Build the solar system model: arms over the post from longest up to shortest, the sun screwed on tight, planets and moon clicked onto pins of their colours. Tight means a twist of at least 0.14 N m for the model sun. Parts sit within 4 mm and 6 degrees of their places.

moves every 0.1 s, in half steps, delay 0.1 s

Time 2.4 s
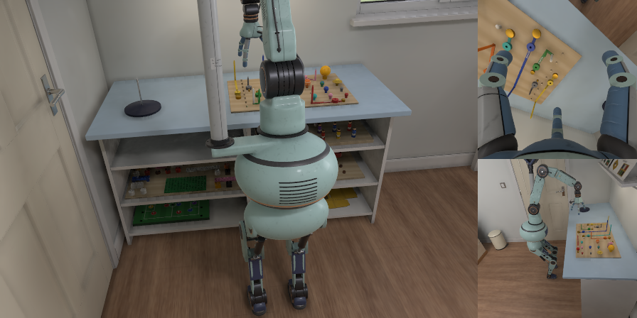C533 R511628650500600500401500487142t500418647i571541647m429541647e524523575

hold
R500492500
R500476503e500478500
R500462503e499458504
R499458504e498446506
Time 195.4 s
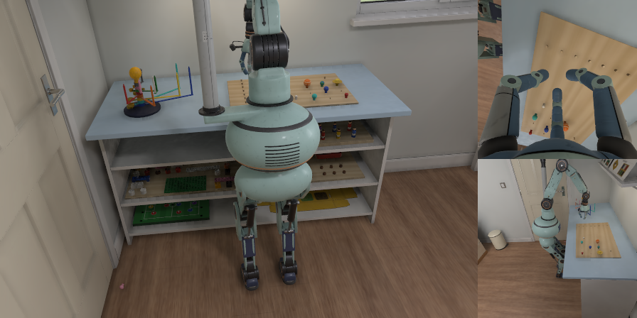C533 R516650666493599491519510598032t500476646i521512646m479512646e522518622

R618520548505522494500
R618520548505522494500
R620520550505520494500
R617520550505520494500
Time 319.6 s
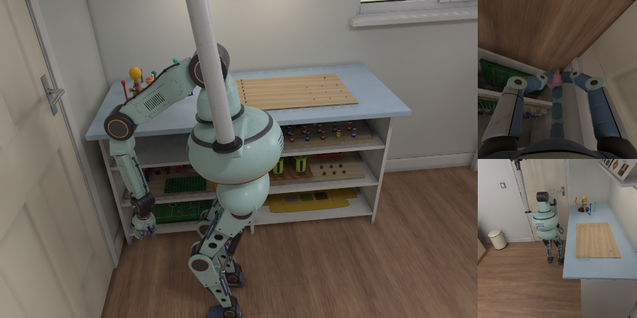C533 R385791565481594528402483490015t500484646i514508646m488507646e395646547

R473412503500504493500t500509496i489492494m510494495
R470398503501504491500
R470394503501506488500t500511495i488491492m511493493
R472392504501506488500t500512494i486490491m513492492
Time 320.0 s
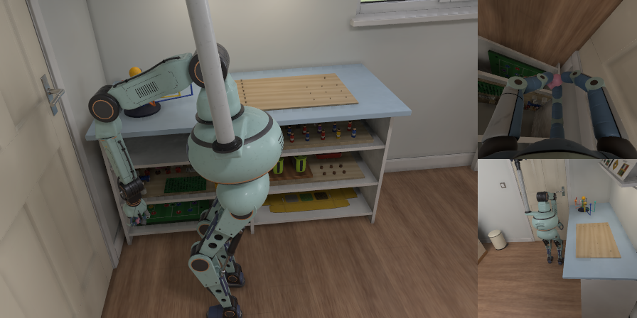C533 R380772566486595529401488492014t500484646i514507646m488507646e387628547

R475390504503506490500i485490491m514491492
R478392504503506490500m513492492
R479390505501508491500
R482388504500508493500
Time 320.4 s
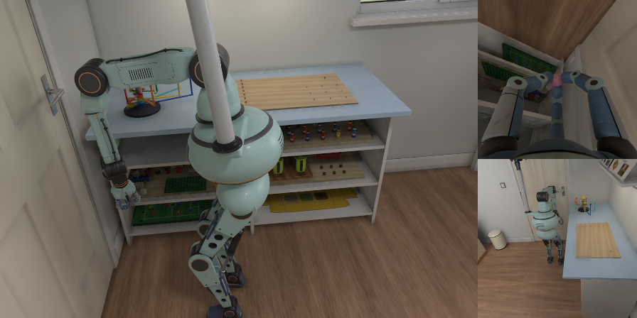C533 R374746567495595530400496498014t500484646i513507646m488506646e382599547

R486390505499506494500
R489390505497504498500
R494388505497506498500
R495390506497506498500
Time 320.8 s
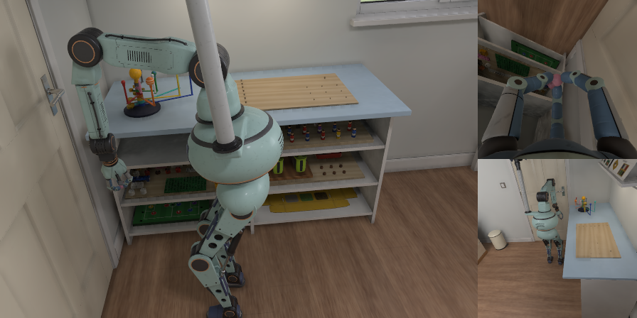C533 R372725567498596529400497501014t500484646i513507646m488506646e383581548

R496390505495506496500
R501390506495506496500
R503392507494506498500
R506392509494504498500
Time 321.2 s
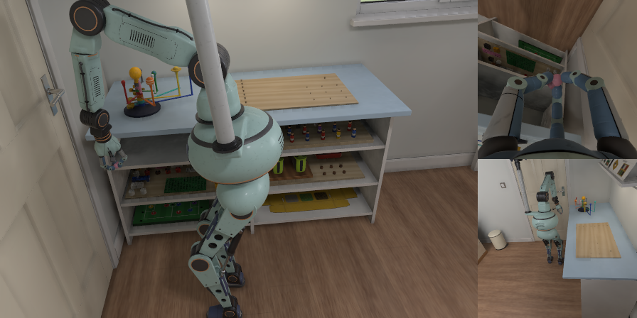C533 R371700568500597526400499505014t500484646i513507646m488506646e391558550

R509392514494504495500
R515394521494504495500
R520394527495506496500
R525402533497508498500
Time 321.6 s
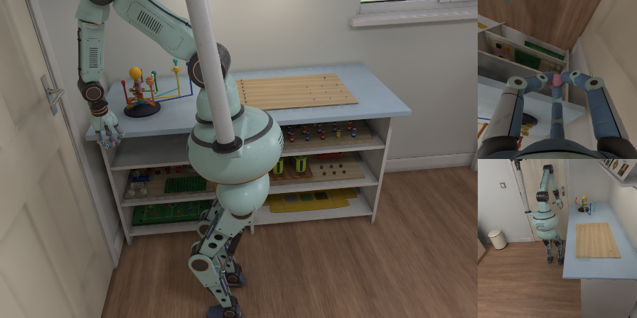C533 R374677572502598521400501508014t500484646i513507646m488506646e404537553

R531408540496512499500
R538414547493518503500
R542416555491524506500
R549422562488530506500
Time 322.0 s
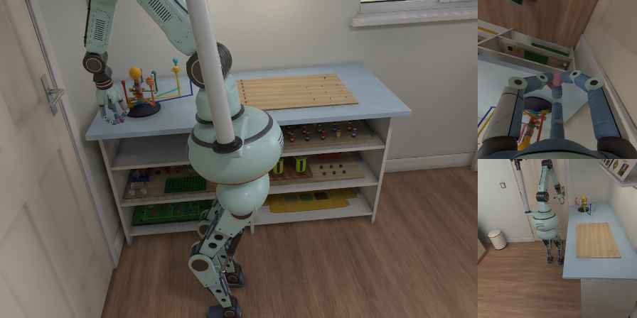C533 R381657581503599517402499520014t500484646i513507646m488506646e421522556

R552428565488532506500
R555436567489532505500
R562442572489532502500t500513494i486489491
R566450573489530502500
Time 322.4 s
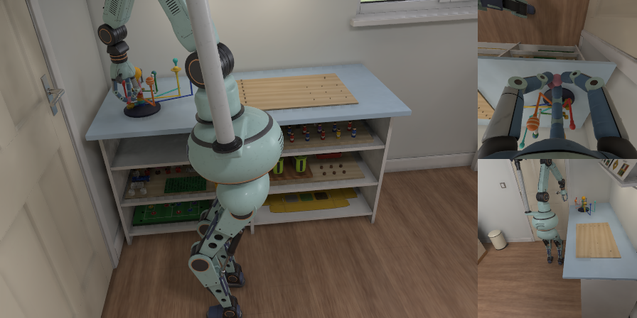C533 R393641596501600507409498542014t500484646i513507646m488506646e438513559

R569458572490526503500
R575468574493522503500
R580476573498518503500
R583486570502516504500
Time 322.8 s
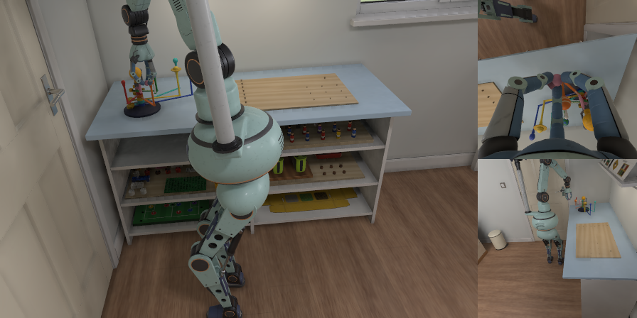C533 R411632613498600500420498560014t500484646i513507646m488507646e449509562

R585496567505516506500
R588506566504518508500
R589512565505518511500
R590516563505520511500
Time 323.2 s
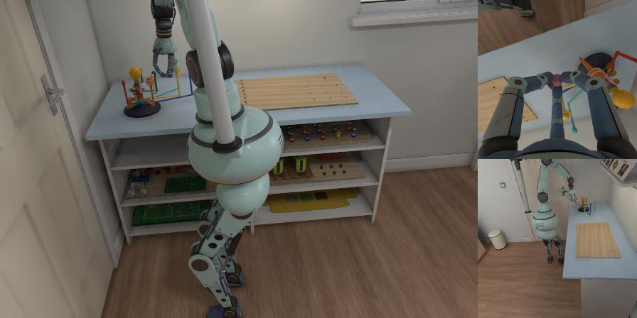C533 R427632626492600502428492569014t500484646i513507646m488507646e454509565

R590520560505522511500
R590522560502522511500
R591524561503524512500
R591526561502526514500
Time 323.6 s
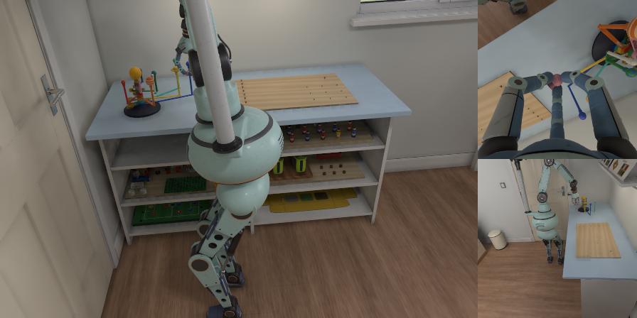C533 R447636640482598506441485579014t500484646i513507646m488507646e459511575

R589526557502524514500
R592532554501524516500t500511495i489491493m510493494
R593534553499526514500t500512494i487490492m512492493
R592538550499526514500t500513494m513492493
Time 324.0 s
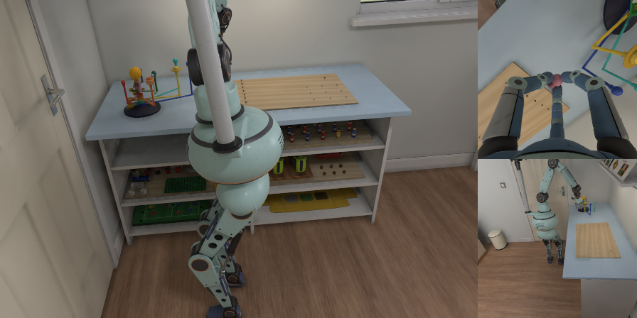C533 R466643652472596510459478589014t500484646i514507646m488506646e469516589

R592540547498524516500t500512495i488490493m511493494
R592544544498522516500t500513493i486489491m513492492
R591548541498522516500t500509496i491492495m508494496
R591550539498522516500t500510495i489491493m510493494
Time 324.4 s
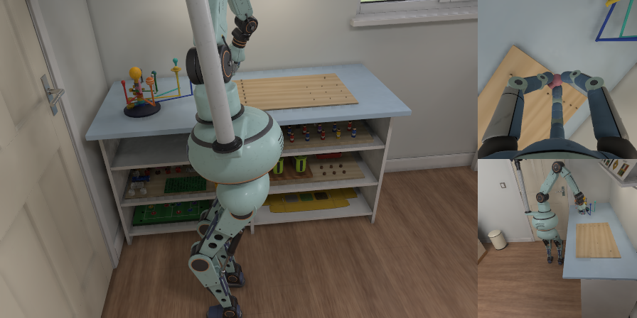C533 R486652662463592514478476595014t500484646i514507646m488507646e483525602

R589552537498520513500i490492494m509494495
R590556536496518512500t500509496m508494495
R589556535496516512500m509494495
R585554532497514510500t500511495i488491493m511493494
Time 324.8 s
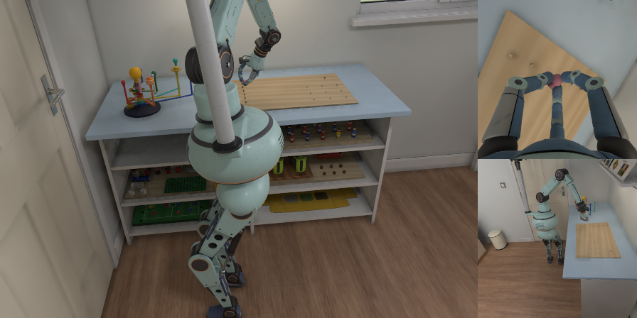C533 R508665671454587518496478598014t500484646i514507646m488507646e505543615

R578550529499512509500t500510495i490492494m509494495
R562540523498510506500m508494495
R543526516500506503500m509494495
R520512507t500509496m508494495
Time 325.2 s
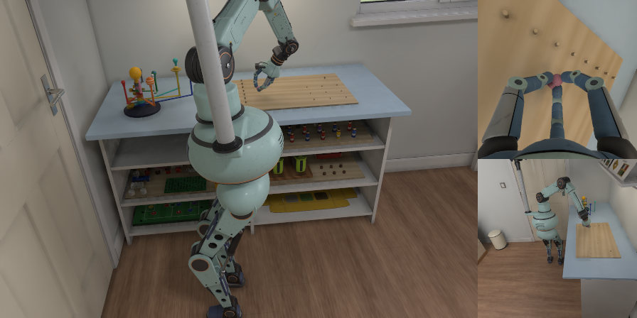C533 R521673676451585519504480598014t500484646i514507646m488507646e514554618

hold
R500500500
hold
R500502500
R500510500
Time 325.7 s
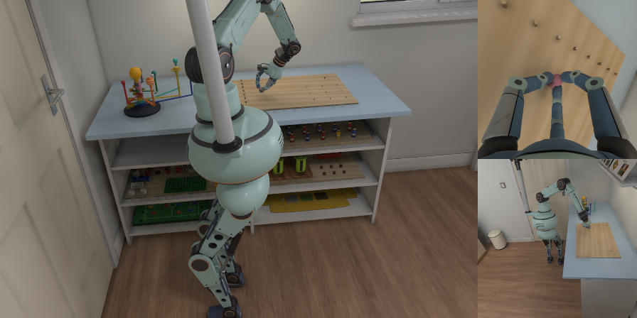C533 R522674677451585520504479598014t500484646i514507646m488507646e516557618

R499520502
R499526502
R500526500
R500518500
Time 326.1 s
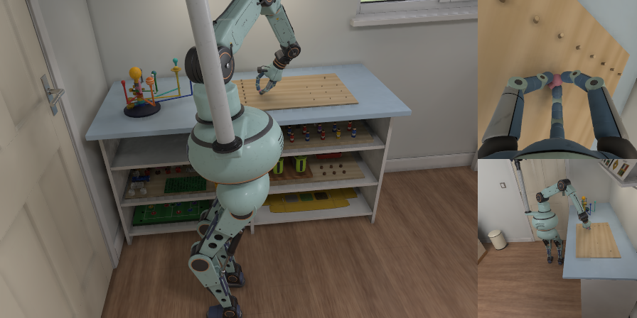C533 R522678677451585520504479598014t500484646i514507646m488507646e517559619

R500512500t500507497i493494496m506496497
Rt500502499i498498499m502499499
R500502500t500499500i501501500m499501500
Rt500497500i503502500m497501500
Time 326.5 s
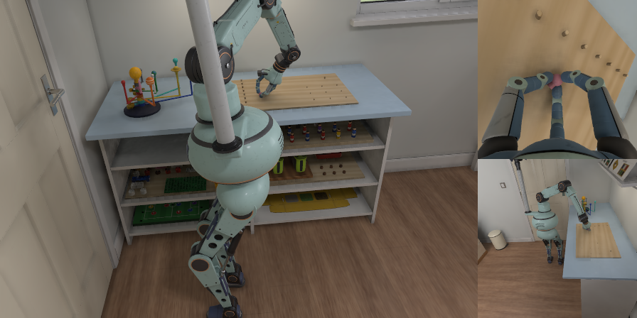C533 R522681677451585520504479598015t500484646i514507646m487507646e517562620

Rt500496500i503502500m497502500
hold
Rm498501500
hold
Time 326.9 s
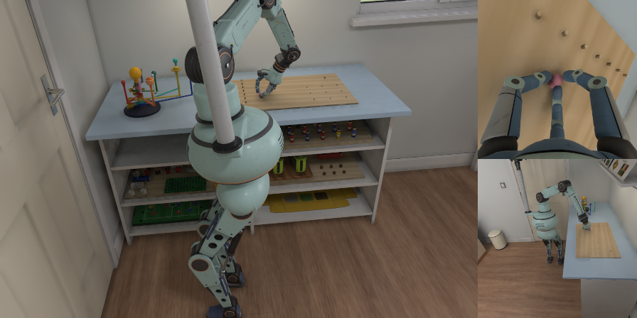C533 R522681677451585520504479598022t500480646i517510646m485509646e517562620

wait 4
R498500499
hold
hold
Rt500501500
hold
Rt500499500i501500500m499501500
R502496501498500496500t500499500
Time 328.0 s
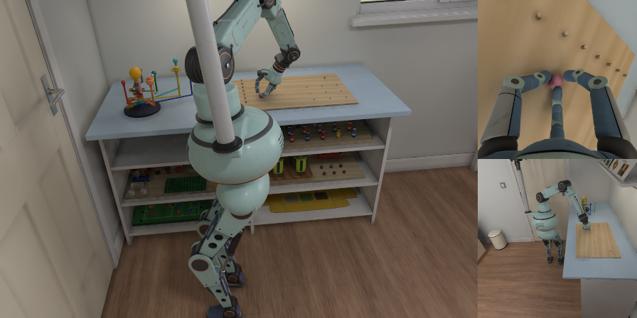C533 R522681677451585520504479598023t500480646i518510647m484509646e517561620

R503492500496500492500
R500488500495500484500i501501500m498501500
R497486500492500477500t500499500
R496484502488500472500m498501501
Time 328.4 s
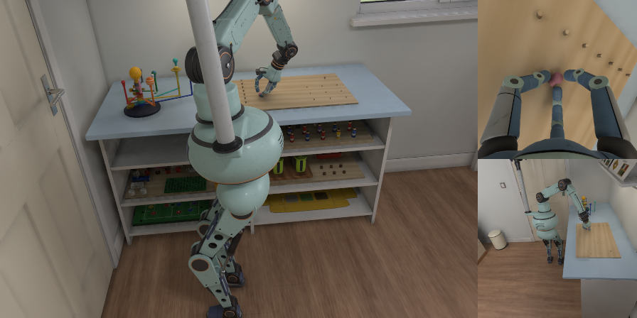C533 R523679677461591517502483598026t500479646i519510647m482510646e512557620

R493486503485500467500
R490490503485500467500
R488494503485500467500
R488496503486500465500
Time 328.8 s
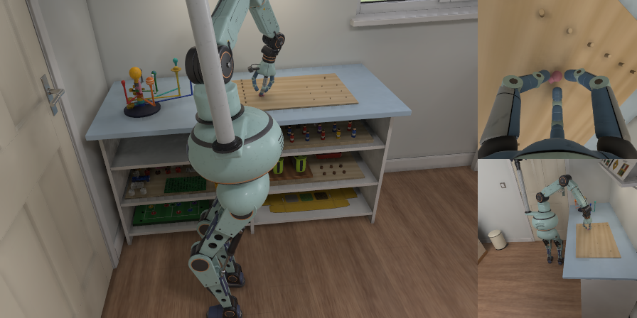C533 R522677677481598508499492600028t500478646i519511647m481511647e504552621

R489498505486500465500
R488500506486502465500
R488502506484502464500
R488504503485500467500
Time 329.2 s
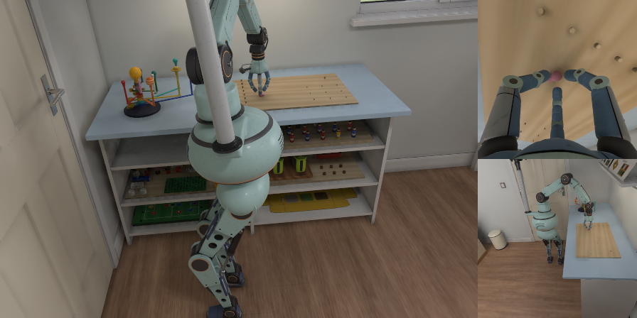C533 R520676678507600497499503600028t500478646i519511647m481511647e493551623

R490506503487500471500
R493506503490500476500
R496506502495500484500
R499502502497500493500
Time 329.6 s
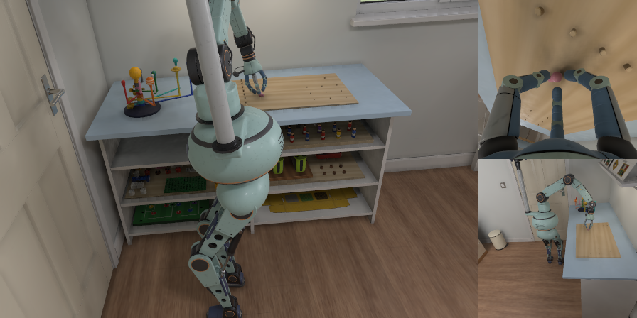C533 R518677678527595489500512599028t500478646i519511647m481511647e484555627

hold
hold
hold
R506508499
R511516498
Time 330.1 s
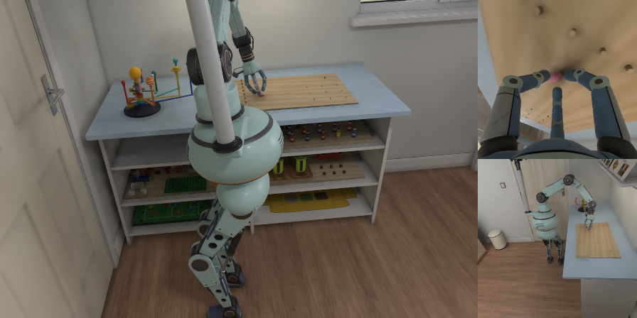C533 R518677678528595488501512599028t500478646i519511647m481511647e483555627

R510516497
R506512499
R503508500
Ri501501500
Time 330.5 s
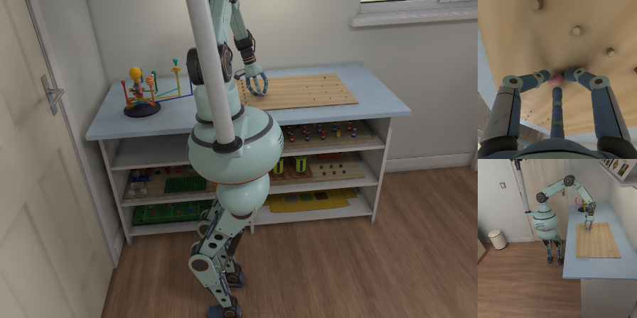C533 R520680678528595488501512599028t500478646i519510646m481511647e485557628

hold
Rt500504500i497499501m505497500
Ri497499501
Rt500504500i497499501m505497500
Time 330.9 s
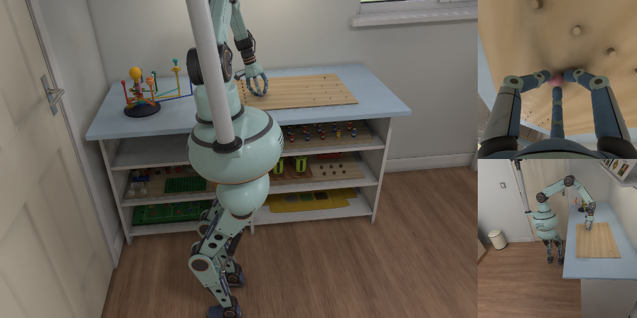C533 R520681678528595488501512599024t500480646i517509646m483510647e485558628

Rt500504500i497498500m505497499
Rt500504500i497498500m505497499
Rt500501500i499500500m502499499
Rt500504497i494497497m507496496
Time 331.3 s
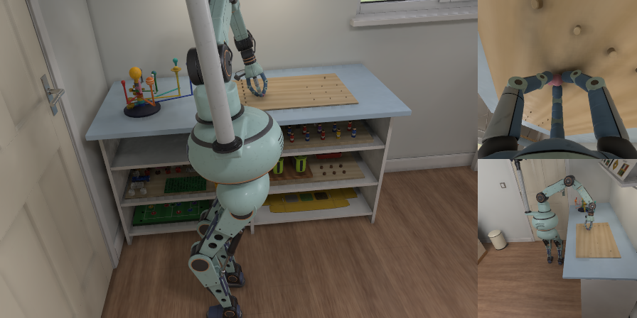C533 R520681678528595488501512599017t500483647i514508647m486508647e485558628

Rt500508495i489494494m512493493
Rt500510495i487493493m514492492
hold
hold
R501492498503500507500
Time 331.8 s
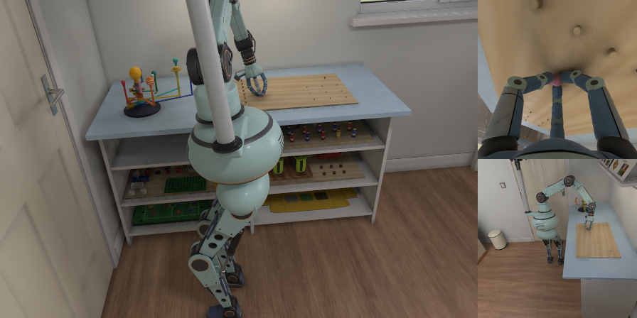C533 R520681678528595488501512599015t500484645i513508646m487507646e485558628

R503484500507500515500m513493493
R504486498511500523500
R505492496512500528500
R507494497512500531500t500507497i490494494m511494494
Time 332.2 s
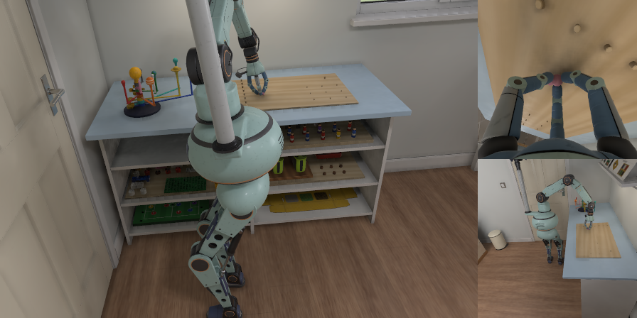C533 R520679678518598493500508600015t500484646i513508646m487507646e488554626

R507496497513500534500t500506498i492495496m509496496
R507496497514500535500
R507498497515500533500i491495495m510495495
R507500497514500532500t500508496i489495494m511494494
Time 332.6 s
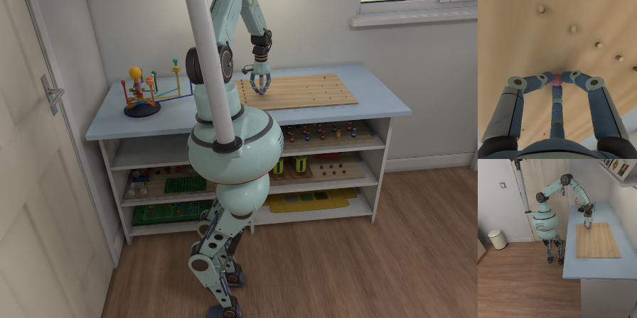C533 R521678677491600504499496600015t500484646i514507646m487507646e500552622

R504500498514500532500t500506497i491496495m509495495
R504500498515500533500
R506500499515500533500
R507500497513500534500t500507497i490494495m510495495
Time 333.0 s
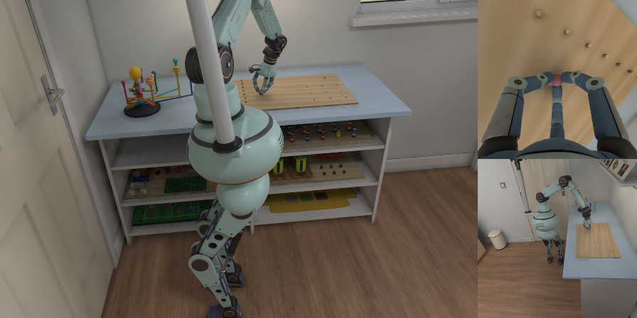C533 R522678677471595513501487599015t500484646i514508646m487507646e507554620

R506500499514498532500i489494494m511495494
R504504498515500533500t500508496m512494494
R507504497515500533500t500506497i491495495m510495495
R507502497514500532500t500508496i489494494m511494494
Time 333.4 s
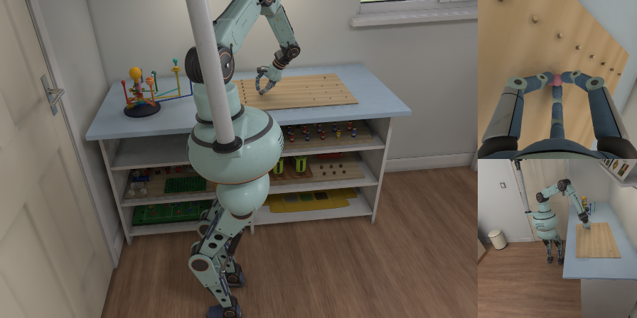C533 R522677677448583522505478597015t500484646i514507646m487507646e518560619

R504502498514500532500t500506497i490495495m509495495
R504504498514500532500
R507506497514500532500
R507506497514500532500
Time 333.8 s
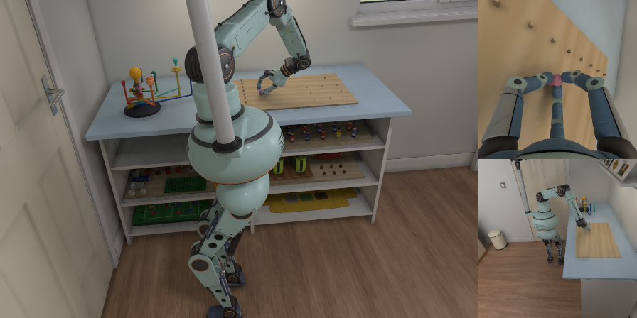C533 R523678677431566529512470595015t500484646i514507646m487507646e527570618

R507506497512500528500
R504504498508500516500i491496496m509496496
R500502500
hold
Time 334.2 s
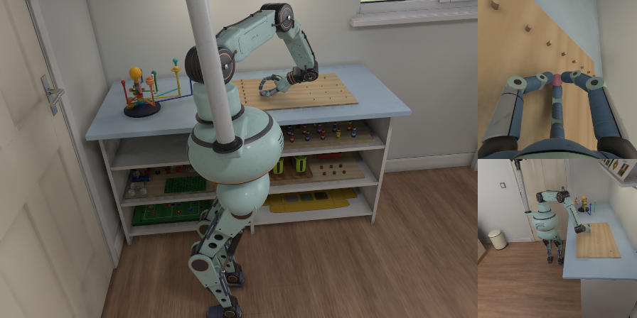C533 R524678677420549534518465592015t500484646i514507646m487507646e533581616

hold
R501506498503502502500
R501510498508504503500
R501510498508504503500
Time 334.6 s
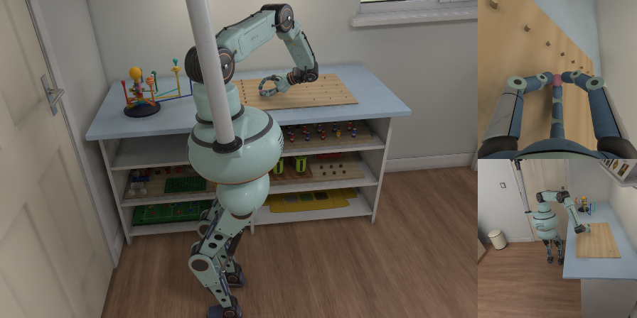C533 R523679677419548535518464591015t500484646i514508646m487507646e533582616

R500508500t500504499i493496497m507497497
Rt500501500i498499499m502499499
Rt500499500i501501500m499501500
R498500499t500497500i503502500m497502500
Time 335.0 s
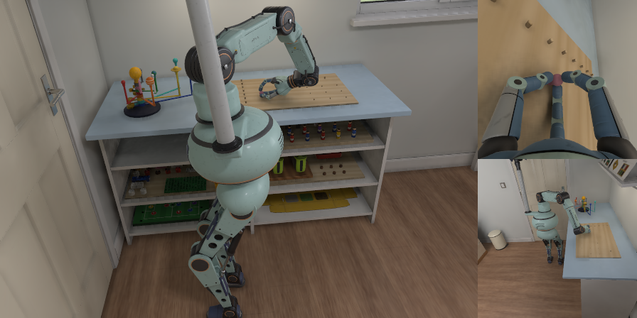C533 R524680677419545538520461590016t500483646i515508646m487508647e534584616

Rt500496500m497502500
Rt500497500
Rt500499500i501501500m496502500
hold
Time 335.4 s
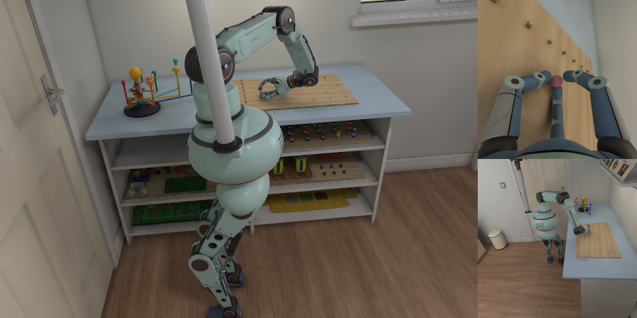C533 R523680676419545538520461590023t500480646i517510646m484509647e534583616

hold
Rm497501500
R502500501m497501501
Rm496501501
R500500500
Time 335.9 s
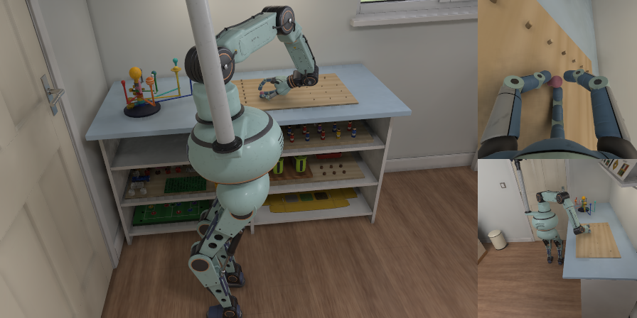C533 R523680677419545538520461590025t500480646i517510646m483511646e534583616

R500500500498500499500
R508494496495500494500
R515488493492500487500
R512482494488500479500i501500500m499499500
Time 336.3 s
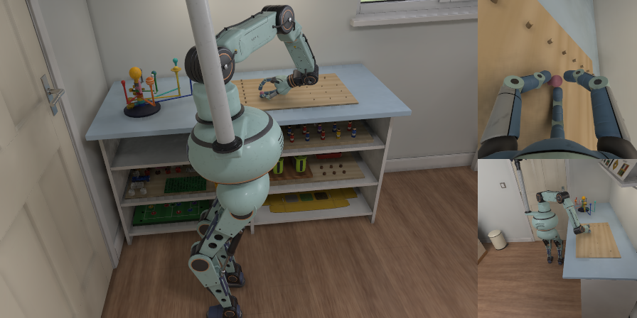C533 R524679676420548537520462590026t500480646i517510646m480512647e534582616

R508476496482502470500t500499500m501499500
R501472498473504456500
R497468500465508443500t500497501i503502501m500501500
R489468505459514438500
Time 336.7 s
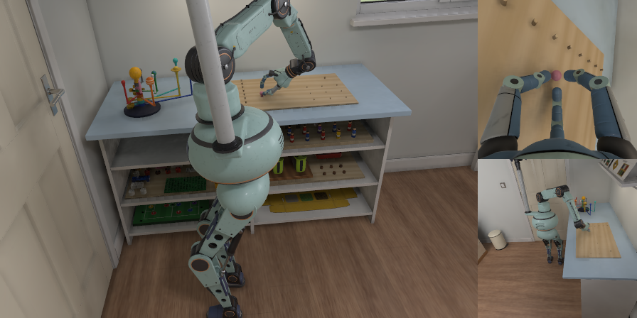C533 R527675675439574529513473596027t500479646i518510646m480511647e522560616

R483470507456522438500
R479474509458532442500t500499500i501501500
R476478512464536447500
R479482512474532457500
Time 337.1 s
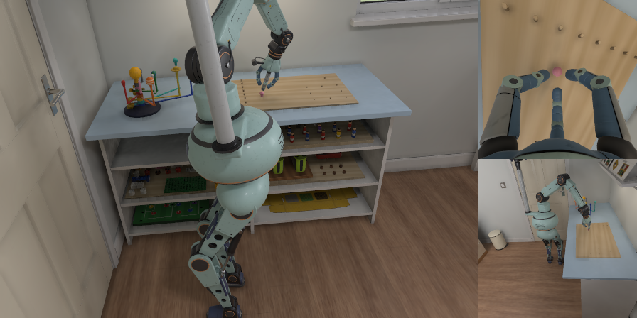C533 R525670675475596512522494597031t500477647i521512647m480512647e506548617

R485486511482524470500
R491492506492512484500
R497500500496504495500
hold
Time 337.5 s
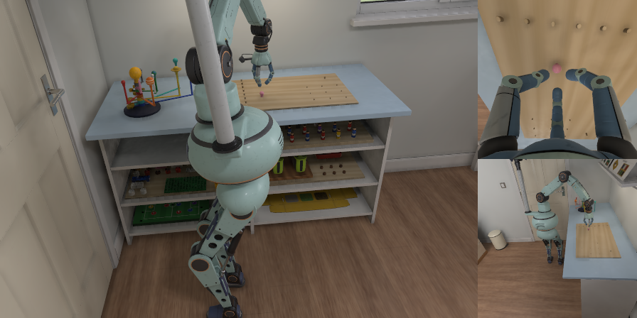C533 R522667677500600501538500593032t500476647i521512647m480512647e495545619

hold
R502514501
R502530501
R503546500
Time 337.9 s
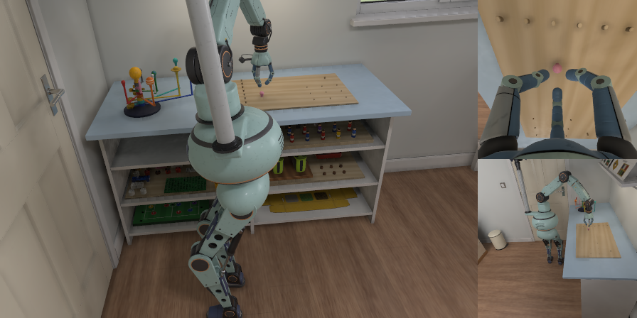C533 R522668677500600500538500592032t500476647i521512647m480512647e495546620

R503552500
R500542500
R500528500
R500514500
